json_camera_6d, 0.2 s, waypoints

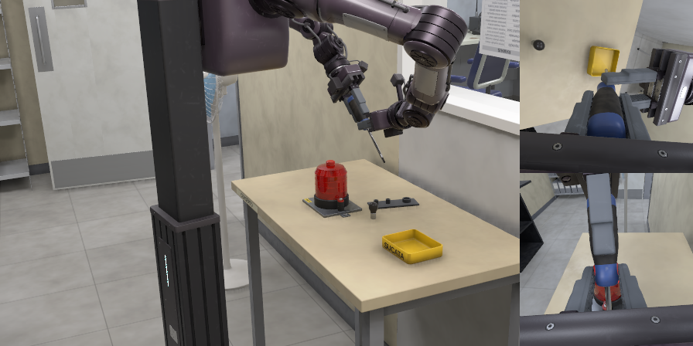R 279 -126 1721, -45 9 89, 87 -19 46, 27. L 265 -155 1739, 37 87 -33, 33 -46 -82, 29. Base. Camera 1476, -5 -95 -31
{"right": {"position": [0.279, -0.126, 1.721], "rotation": [-0.215, -0.977, -0.004, 0.868, -0.193, 0.457], "gripper": 0.027}, "left": {"position": [0.265, -0.155, 1.739], "rotation": [0.867, -0.197, 0.458, 0.331, -0.458, -0.825], "gripper": 0.029}, "base": [0.000, 0.000, 0.000]}

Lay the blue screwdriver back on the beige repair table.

{"right": {"position": [0.279, -0.126, 1.722], "rotation": [-0.218, -0.976, -0.004, 0.868, -0.196, 0.456], "gripper": 0.000}, "left": {"position": [0.265, -0.155, 1.739], "rotation": [0.867, -0.197, 0.457, 0.330, -0.460, -0.824], "gripper": 0.055}, "base": [0.000, 0.000, 0.000]}
